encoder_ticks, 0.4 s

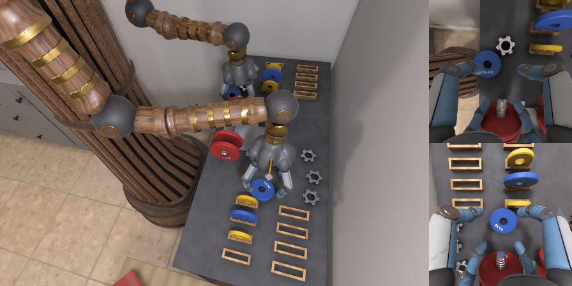R joints 16 10 -33 86 -9 -98 -120, 600 -210 891, 0 -25 -97, -71 68 -18, 106, tips 0 -63 179, 62 0 179, 0 62 179, -62 0 179. L joints -10 -11 -8 108 -11 -100 -115, 433 166 891, -1 17 -99, 65 75 12, 99, tips 0 63 179, 62 0 179, -7 -56 179, -65 -4 179. Torso joints 628. Base. Camera 583 -547 1621, -21 50 -84, 96 26 -9
2235,2166,1676,3028,1951,928,680,106,0,-63,179,62,0,179,0,62,179,-62,0,179,1934,1924,1961,3278,1924,908,742,99,0,63,179,62,0,179,-7,-56,179,-65,-4,179,628,0,0,2048

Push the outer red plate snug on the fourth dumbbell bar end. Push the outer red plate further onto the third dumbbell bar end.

2269,2152,1715,3041,2059,960,614,70,0,-43,179,43,0,179,0,43,179,-43,0,179,1957,1920,2004,3282,1938,920,681,60,0,42,179,43,0,179,0,-35,179,-45,0,179,628,0,0,2048
